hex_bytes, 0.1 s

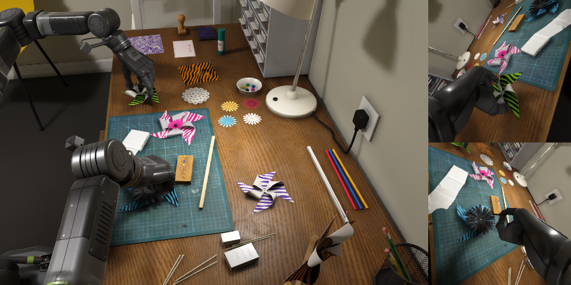R -136 632 523, 0 100 0, 58 0 81, 0, tips 33 78 94, 29 110 121, 5 40 64, -10 37 59, -22 38 55. L -224 659 945, 2 100 0, -86 2 50, 35, tips 15 -12 124, 15 -81 125, 6 -44 73, -10 -40 65, -21 -39 59. Camera 1454, 0 68 74, 100 0 0

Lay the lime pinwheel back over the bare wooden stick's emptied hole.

800800800800800800FFF8008008008008008008008008008008008008008008007FD7E97DF7F9810801A25800800800800800800800800800800800800800800800
